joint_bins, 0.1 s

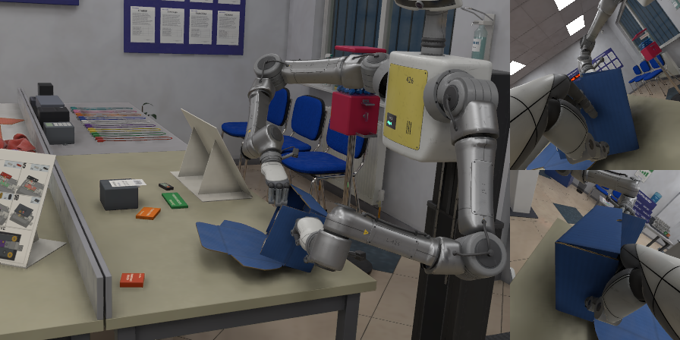R joints 69 62 -106 111 -64 15 126, 433 -104 91, -2 10 -99, 9 99 10, 0, tips 17 42 132, 18 60 134, 7 49 67, -12 46 60. L joints 4 30 -1 107 109 -85 -69, 450 178 89, -4 -67 -74, 1 74 -67, 27, tips 14 -21 134, 16 -80 136, 6 -47 80, -11 -43 72. Torso joints 792. Base. Camera 984 1581 667, -26 -93 -25, -97 25 5

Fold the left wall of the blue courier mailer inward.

127 129 129 128 127 126 126 0 128 128 128 128 128 128 128 128 128 128 128 128 123 129 128 140 117 139 141 68 128 128 128 128 128 128 128 128 128 128 128 128 128 128 128 128
